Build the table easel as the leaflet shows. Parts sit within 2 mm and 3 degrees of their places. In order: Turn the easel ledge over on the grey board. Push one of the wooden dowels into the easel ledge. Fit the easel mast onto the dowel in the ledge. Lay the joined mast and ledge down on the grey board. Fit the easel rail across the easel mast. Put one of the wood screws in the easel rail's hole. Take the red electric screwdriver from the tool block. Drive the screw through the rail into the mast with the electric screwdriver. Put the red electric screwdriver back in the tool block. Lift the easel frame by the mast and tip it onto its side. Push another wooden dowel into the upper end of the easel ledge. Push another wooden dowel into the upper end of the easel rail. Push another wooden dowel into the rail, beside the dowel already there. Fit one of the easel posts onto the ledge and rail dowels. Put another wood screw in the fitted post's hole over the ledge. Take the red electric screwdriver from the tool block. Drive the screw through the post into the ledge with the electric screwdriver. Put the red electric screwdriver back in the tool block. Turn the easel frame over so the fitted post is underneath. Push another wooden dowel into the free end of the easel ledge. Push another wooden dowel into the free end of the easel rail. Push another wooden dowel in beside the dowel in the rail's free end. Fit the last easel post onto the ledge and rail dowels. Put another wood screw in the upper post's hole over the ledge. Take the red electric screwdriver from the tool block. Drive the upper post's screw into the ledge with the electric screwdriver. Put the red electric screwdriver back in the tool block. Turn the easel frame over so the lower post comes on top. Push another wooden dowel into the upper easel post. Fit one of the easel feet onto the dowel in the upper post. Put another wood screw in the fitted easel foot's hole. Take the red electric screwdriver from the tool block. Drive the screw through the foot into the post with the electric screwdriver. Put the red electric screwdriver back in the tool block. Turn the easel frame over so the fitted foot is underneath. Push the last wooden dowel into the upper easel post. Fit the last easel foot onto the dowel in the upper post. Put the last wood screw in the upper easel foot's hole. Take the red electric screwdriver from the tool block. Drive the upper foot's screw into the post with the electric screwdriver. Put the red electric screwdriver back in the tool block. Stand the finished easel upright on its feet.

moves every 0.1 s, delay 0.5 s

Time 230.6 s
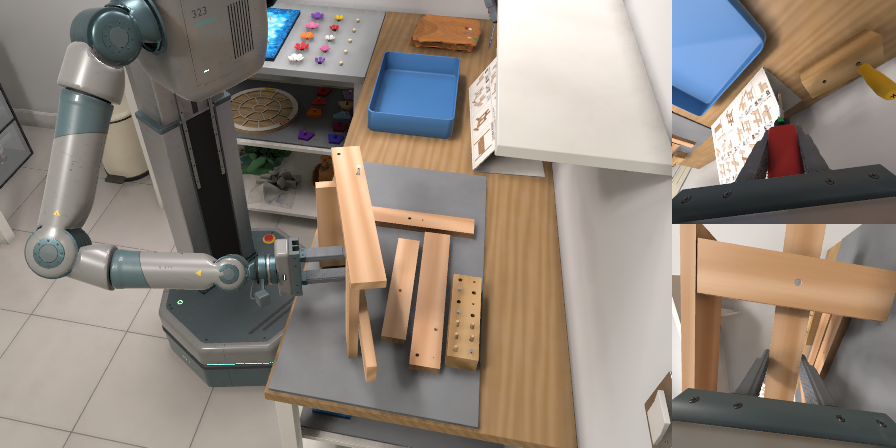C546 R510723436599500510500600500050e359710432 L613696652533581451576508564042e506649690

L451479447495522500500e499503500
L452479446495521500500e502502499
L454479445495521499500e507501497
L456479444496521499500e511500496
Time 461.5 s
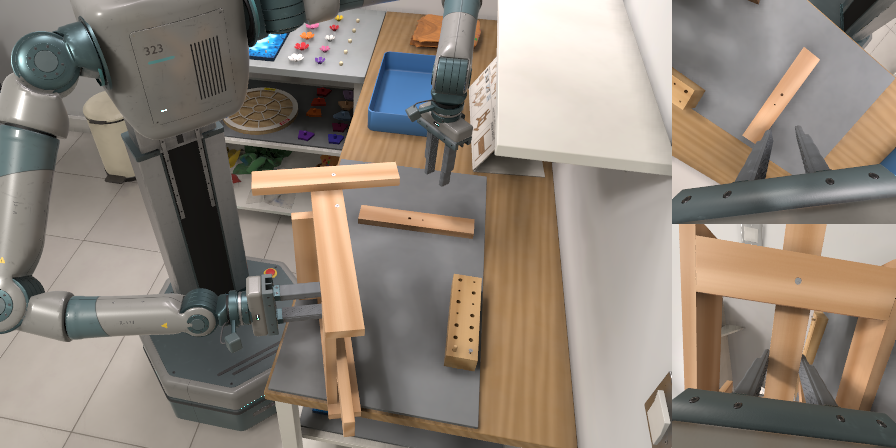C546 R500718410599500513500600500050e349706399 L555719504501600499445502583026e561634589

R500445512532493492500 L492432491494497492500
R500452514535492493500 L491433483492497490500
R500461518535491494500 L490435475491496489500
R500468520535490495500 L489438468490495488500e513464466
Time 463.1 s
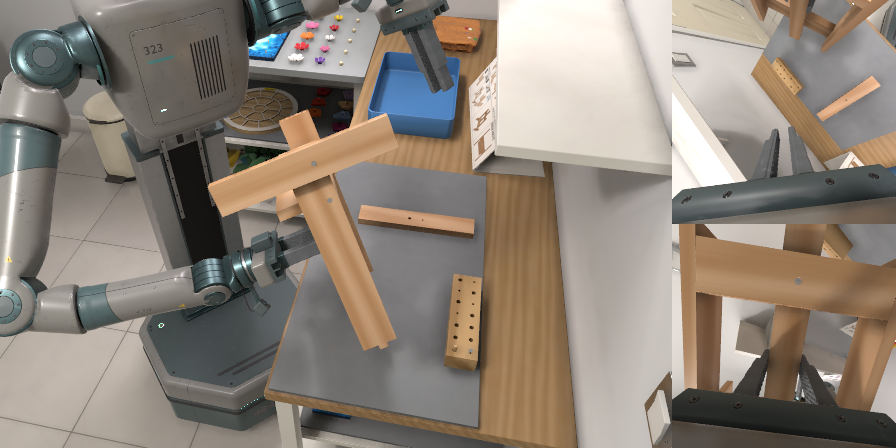C546 R501687429592468524486529595050e357703395 L545644468547582466443557559017e565599554

R502501526529491509500e503521521 L488513436493494502500
R501502524527492509500e501526527 L489517437494494503500
R501502520522494508500e501522524 L490521438496494505500
R501501518520496507500e504511512 L490526439498494507500
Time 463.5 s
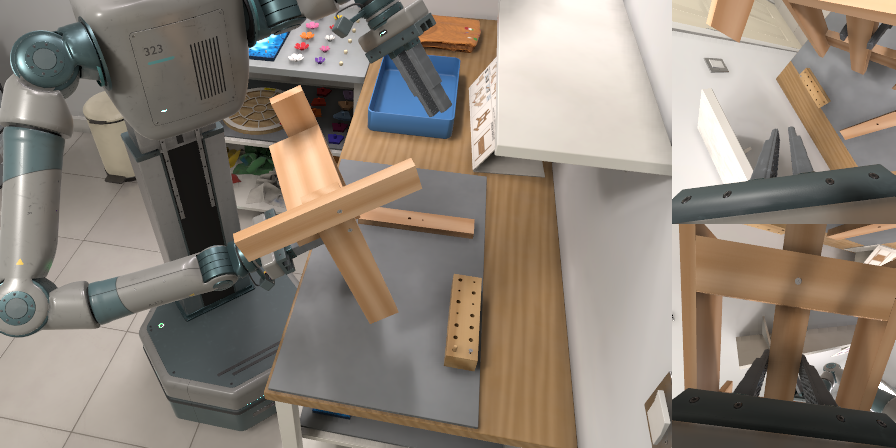C546 R502686438591467523471487595050e359707398 L541642445555573460443568546017e562591530

R501503518520497508500e508497496 L491530441499494509500
R502505521523496510500e512490488 L492533443500494510500
R502511523526495513500e514490487 L494537446502494512500
R502516523528496514500e515494492 L495541449503494513500
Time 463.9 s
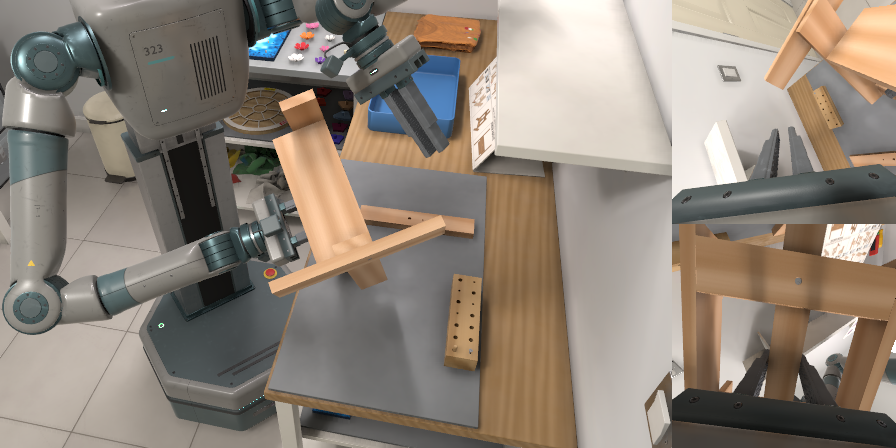C546 R503688446593471522466449579050e359715407 L537647422557571459438570537017e557592508

R502524521529498515500e513500499 L497545452505494515500
R502529519529500514500e510506507 L498548455506494515500
R501537514526501513500 L501552460507494516500
R500541510522502512500 L502556465507494517500
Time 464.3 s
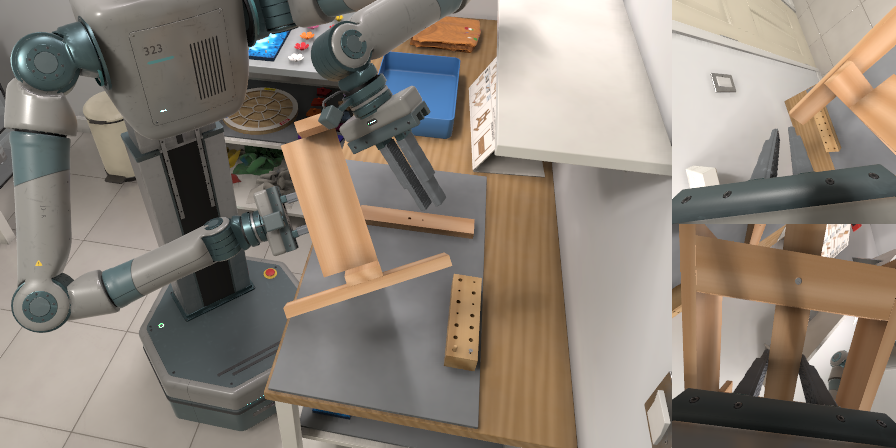C546 R504691452596477517471424558050e362714405 L535657401552577463429563531017e552599490

R499539506513502508500 L506559472508494517500
R499530503 L509562479509494517500
R499517502 L514563490509495516500
L517564501509495515500
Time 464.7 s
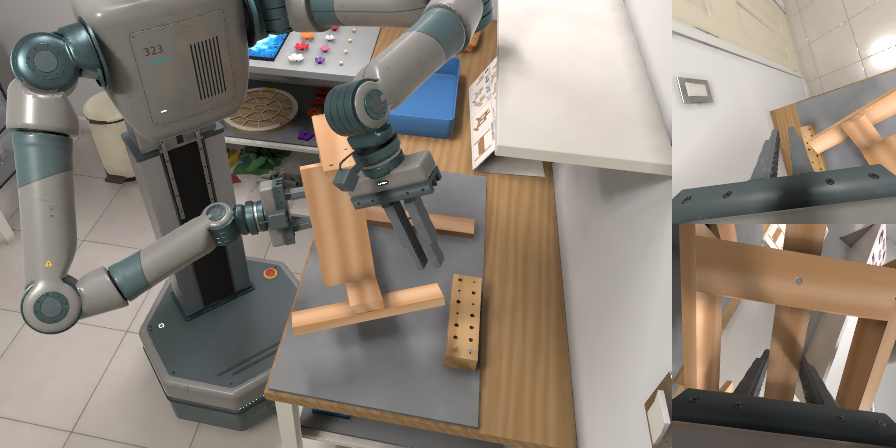C546 R505701458599491513488404524050e366715407 L534673384540587472417547529017e546610476

L521561514508496513500
R499499502 L524558525507496511500
L527551535506497509500
L527545542505498507500
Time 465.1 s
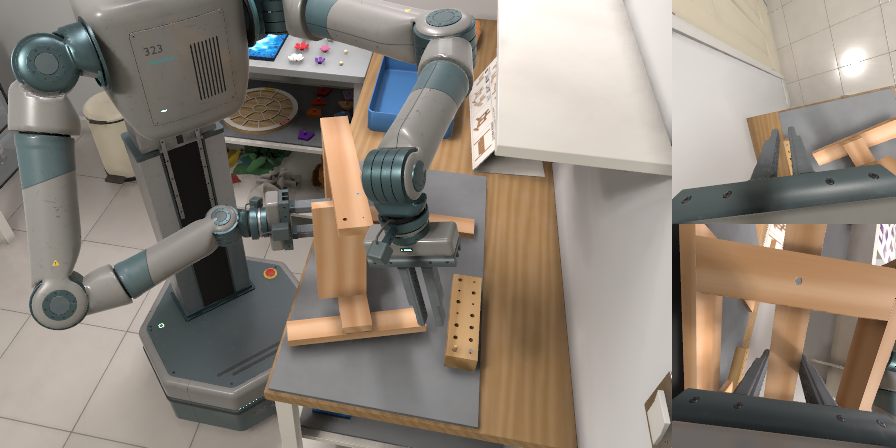C546 R505714460599498510498400507050e363720413 L536694374523596484407526526017e540625467

L526538546504498506500
L524532546503499504500
L518528536
L510525525501500501500
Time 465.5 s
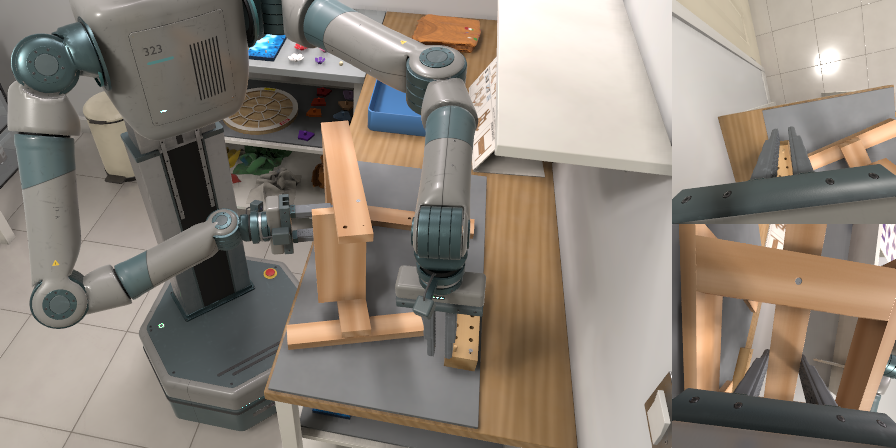C546 R505715460600499509498400506050e363720413 L543715378508600495403509523017e541639468

L503517512
hold
hold
L499498501
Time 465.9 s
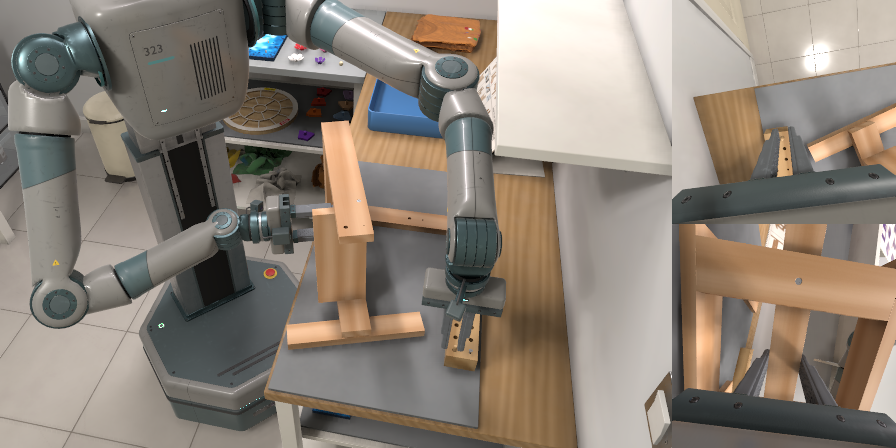C546 R505716460600499509499400506050e363720413 L552729393501600500402501521017e550646479

hold
hold
hold
hold
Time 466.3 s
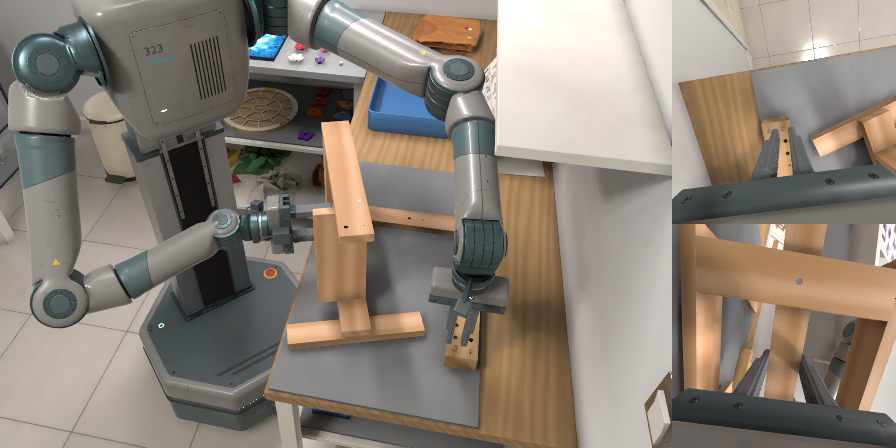C546 R505716460600499510499400506050e363720413 L554735397500600500402500521017e551648481

hold
L498497500
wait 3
L499508500
L499516500500499500500
L499521501
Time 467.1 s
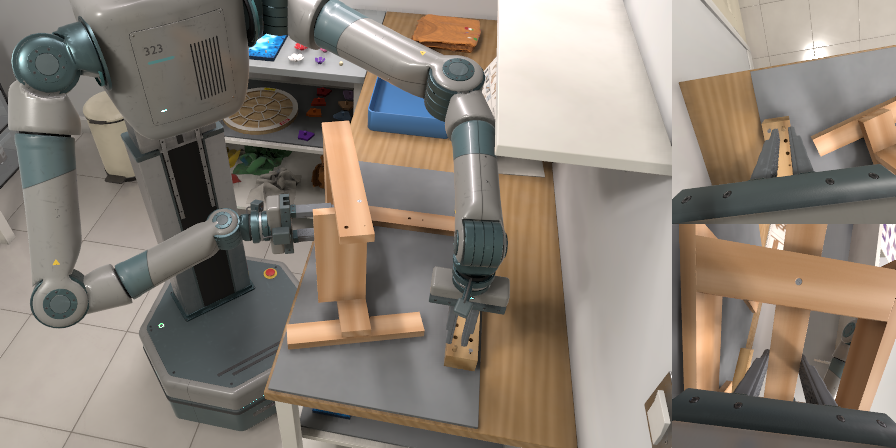C546 R505716460600499509499400506050e363720413 L554735397500600500402500521017e551648481

L499517501
L499510501
hold
hold
hold
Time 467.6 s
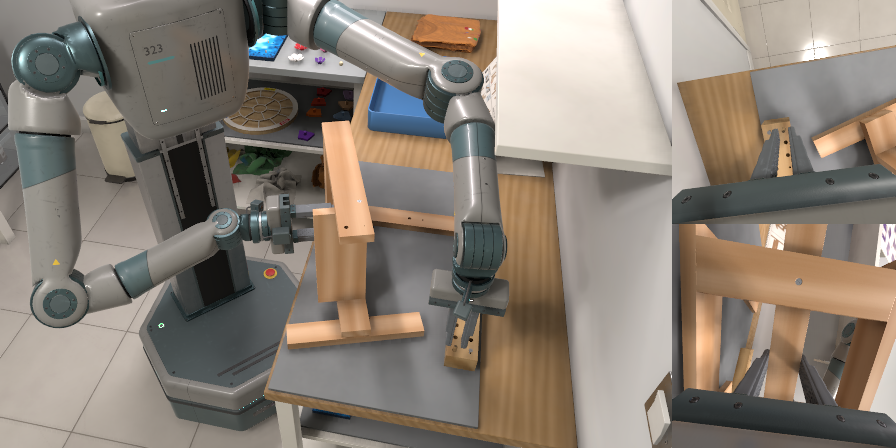C546 R505716460600499509499400506050e363720413 L554738397500600500402500520017e550651480

L499499501500500500483
hold
hold
hold
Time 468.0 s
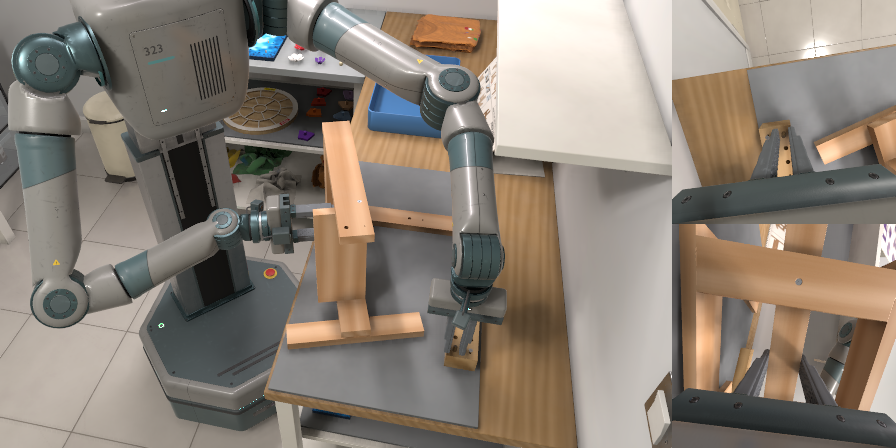C546 R505716460600499509499400506050e363720413 L554742397500600500402500520017e549652479

L499497501
L499487501
L498475501501500500500
L493463502507503499500
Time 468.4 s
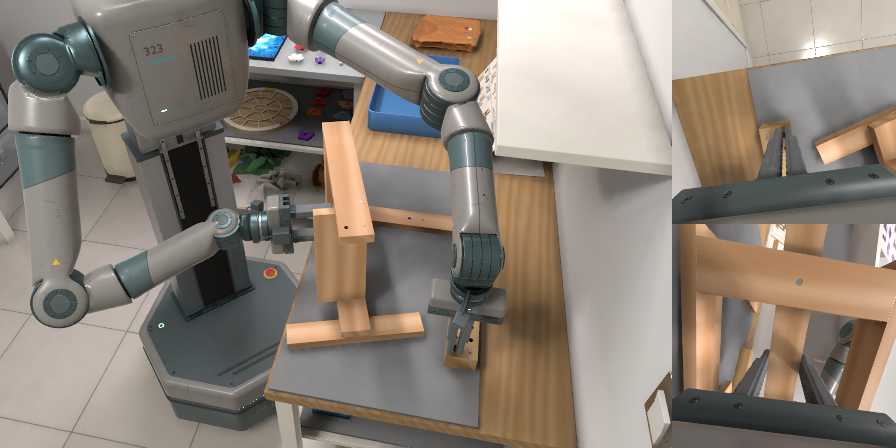C546 R505716460600499509499400506050e363720413 L554742397500600500402500520006e549652479

L488457504514506498500
L481456505520508498500
L477455507522509497500
L472452509522508497500
L469447512522508496500
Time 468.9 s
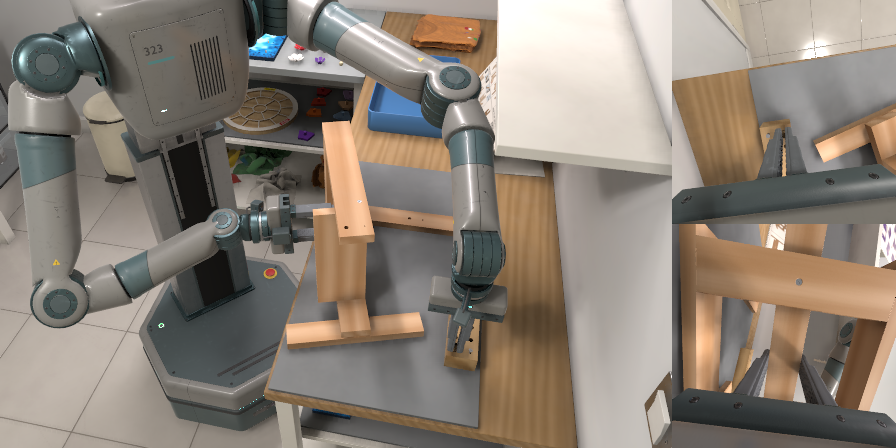C546 R505716460600499509499400506050e363720413 L554737397500600501402500520006e550649479

L467442514520507496500
L467439516518506496500e468464475
L467438518513503496500e478452484
L467438519509500497500e483441493
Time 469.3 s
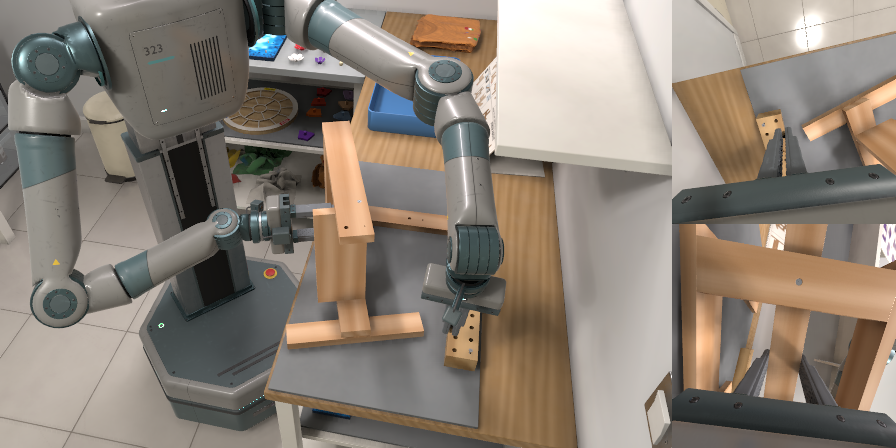C546 R505716460600499509499400506050e363720413 L548723399503597523404496529006e540641466

L467439520504497497500e490437503
L467441522499494498500e499440512
L466443522494491499500
L465447523489489500500
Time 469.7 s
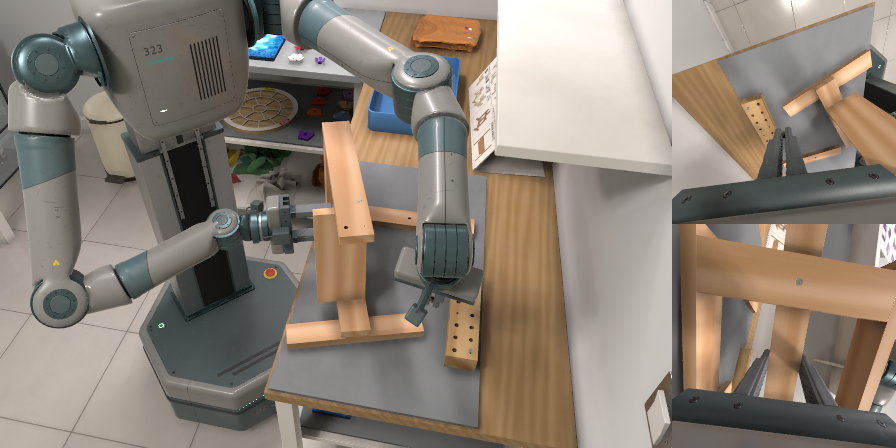C546 R505716460600499509498400506050e363720413 L537703403510589544407493535006e530628458

L465453521485487500500
L466461519483486501500
L468471515481485501500
L470479512481485502500
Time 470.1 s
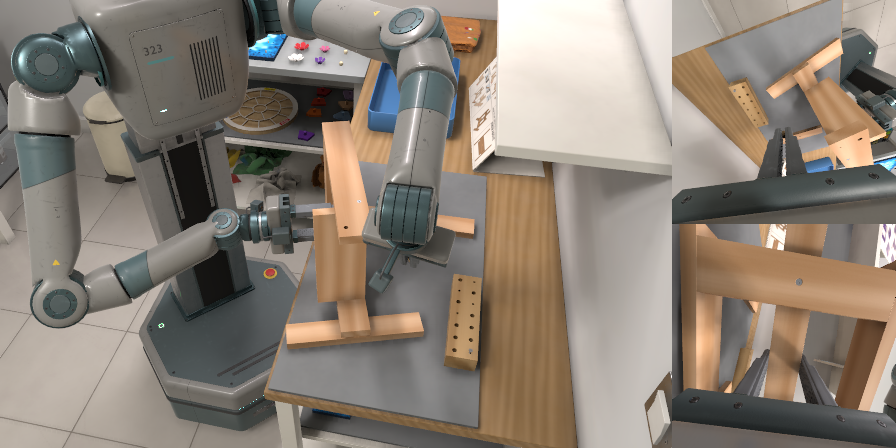C546 R505716460600499509498400506050e363720413 L526683409512587547405496532006e530606462

L472486509480485502500
L474491507480486503500e520491532
L477496505481487502500e519496528
L481501503482488502500e517499524
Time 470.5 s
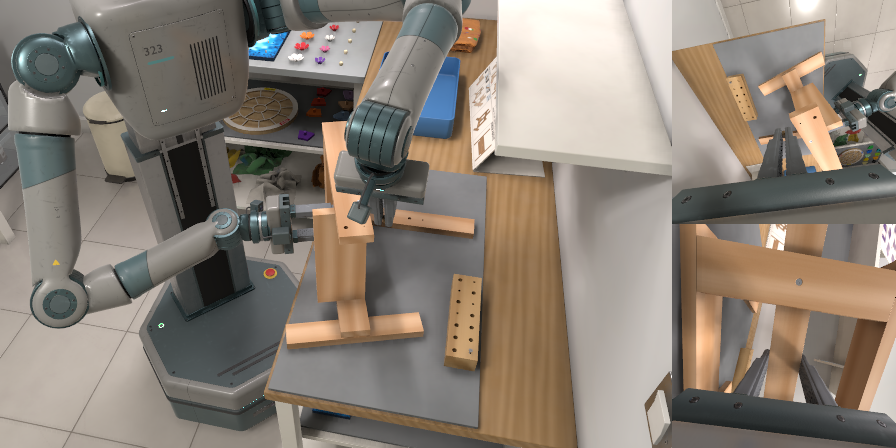C546 R505716460600499510498400506050e363720413 L514667415508594533402501519006e537592475

L486509501487490502500e513502516
L491514500491493502500
L496512500
L498506500
